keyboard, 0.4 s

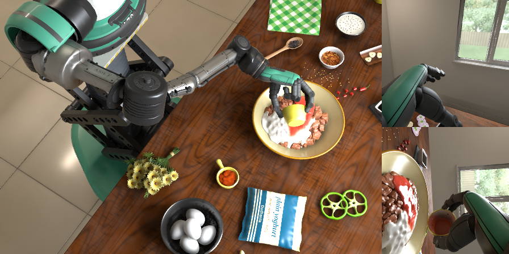R 205 1246 724, 25 64 -73, 96 -26 10, 54, tips 15 11 124, 24 82 125, 6 79 125, -10 43 56, -22 42 51. L 248 902 866, 37 59 -72, -90 43 -11, 96, tips 15 12 123, 21 -106 124, 4 -106 125, -13 -107 122, -28 -104 102. Camera 1383, -5 88 48, 100 5 0

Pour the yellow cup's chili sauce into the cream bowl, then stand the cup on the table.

R> a8 f3 s9 i16 e1 l2 x15
